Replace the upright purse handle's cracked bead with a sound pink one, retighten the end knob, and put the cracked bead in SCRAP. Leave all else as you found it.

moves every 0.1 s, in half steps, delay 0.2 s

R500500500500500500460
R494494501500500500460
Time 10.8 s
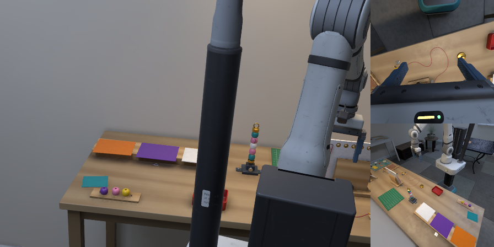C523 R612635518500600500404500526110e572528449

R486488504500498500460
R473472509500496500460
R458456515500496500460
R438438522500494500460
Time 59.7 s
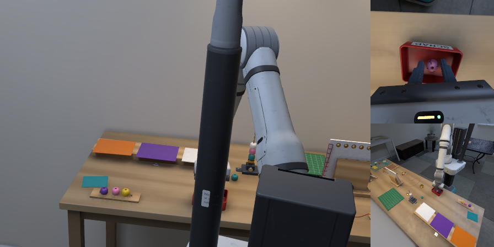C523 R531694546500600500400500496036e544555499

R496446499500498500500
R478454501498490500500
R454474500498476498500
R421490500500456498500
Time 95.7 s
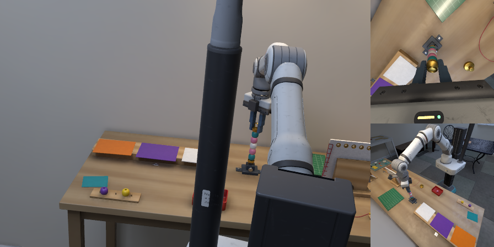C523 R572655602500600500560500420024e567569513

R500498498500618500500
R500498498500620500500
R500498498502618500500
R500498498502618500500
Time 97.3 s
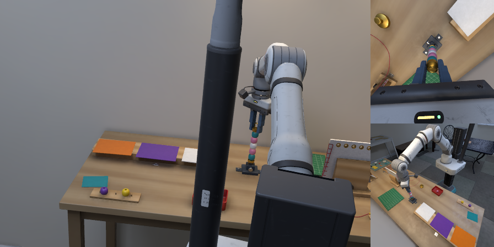C523 R572655601500600500451500587024e567569513

R502500500502620502500
R502500500502620502500
R502500498502618500500
R502500498500608500500
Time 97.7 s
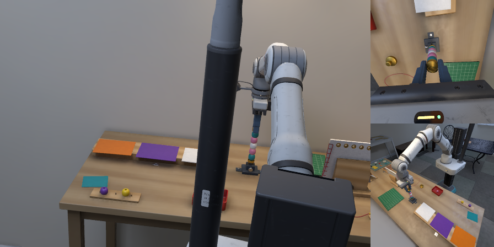C523 R572655601500600500531500595024e567569513

R502500498500592500500
R502500498500562500500
R502500498500530500500
hold
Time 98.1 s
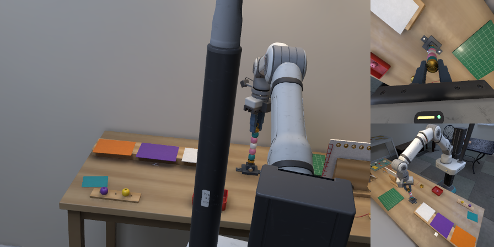C523 R572655602500600500582500558024e567569513

hold
R502500498500500500510
R502500498500500500509
hold
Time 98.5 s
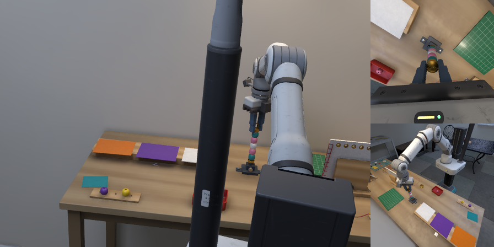C523 R572655602500600500584500554024e567569513

hold
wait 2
R500498500500496500500
R500498500500476500500
R500500500500452500500
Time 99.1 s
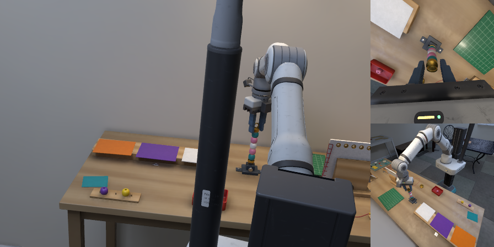C523 R572655601500600500584500555033e567569513

R500500500500420500500
R500500500500398500500
R500498500500384500500
R500500498500382498500
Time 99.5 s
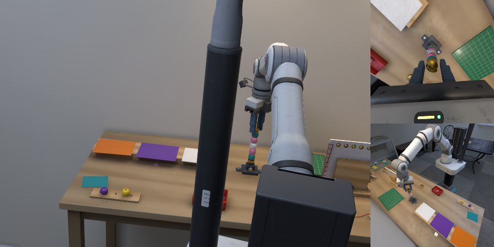C523 R572655601500600500555500583033e567569513

R500500498500382498500
R498500500500382500500
R500498500498382500500
R500500500500382500500
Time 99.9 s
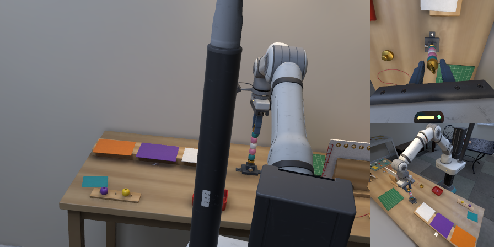C523 R572655601500600500467500594033e567568512

R500500500500382498500
R500498500500382498500
R500498498500380498500
R500500498500380500500
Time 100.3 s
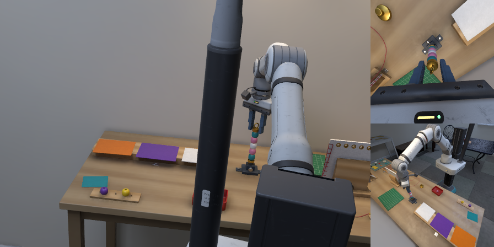C523 R572655601500600500413500549033e567569513

R500500498498382500500
R500500500498382500500
R500500502500382498500
R500498500500382500500
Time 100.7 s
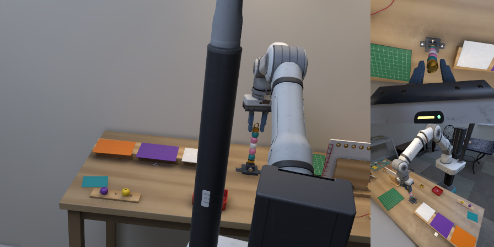C523 R572655601500600500409500459033e567569513

R500498498500382500500
R500500500500382500500
R500500500500382498500
R500500500500382498500
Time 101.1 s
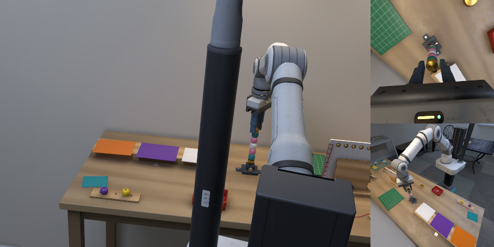C523 R572655601500600500458500409033e567569513

R500500500500382500500
R500500500500384500500
R500498500500400500500
R500498500500420500500
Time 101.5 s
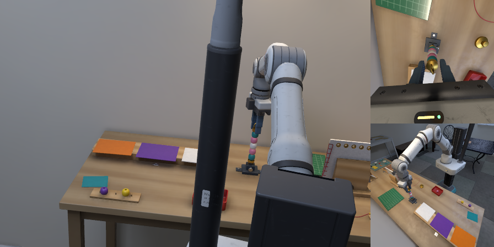C523 R572655601500600500538500408033e567569513

R500498500500454500500
hold
hold
hold
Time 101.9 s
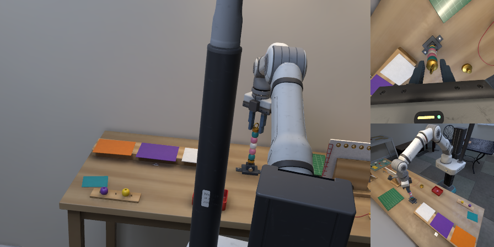C523 R572655601500600500576500435033e567569513

hold
R500500498500500500467
hold
hold
hold
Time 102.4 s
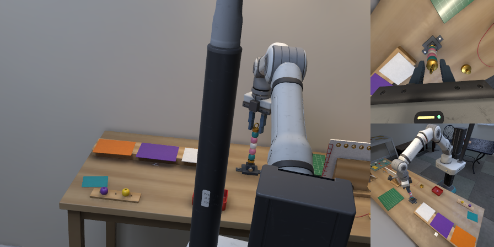C523 R572655601500600500576500435025e567569513

hold
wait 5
R502498500500512500500
R502498500500534500500
R502498500500564500500
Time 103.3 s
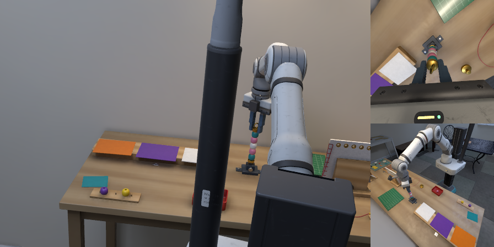C523 R572655601500600500574500433024e567569513

R502498500500592500500
R502498500500612500500
R502498500500618500500
R502498498502620500500
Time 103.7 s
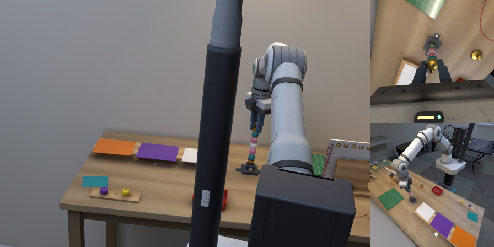C523 R572655601500600500526500404024e567569513

R502498498502620500500
R502500498502620500500
R502500498500620502500
R502500498500620502500
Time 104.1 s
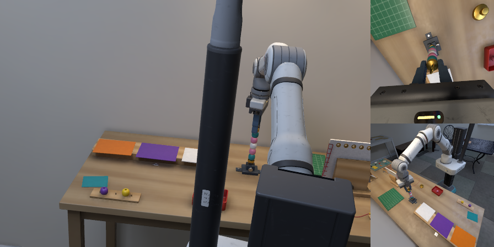C523 R572655602500600500447500415024e567568513

R502500498500620500500
R502500498500620500500
R502500498500618500500
R502500498500618500500
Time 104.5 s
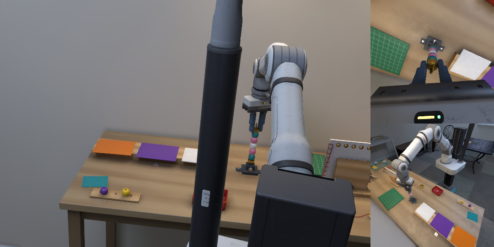C523 R572655602500600500402500482024e567568513

R500500498500620502500
R500500498500620502500
R500500498500620502500
R500500498500620502500
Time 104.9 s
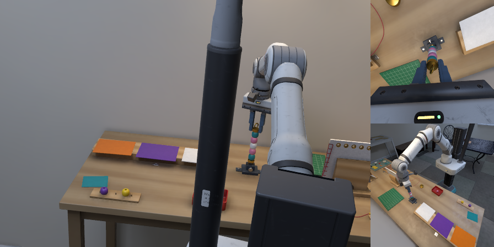C523 R572655602500600500420500560024e567569513

R500500498500618502500
R500500498500618502500
R500500498502618500500
R500500498502620500500
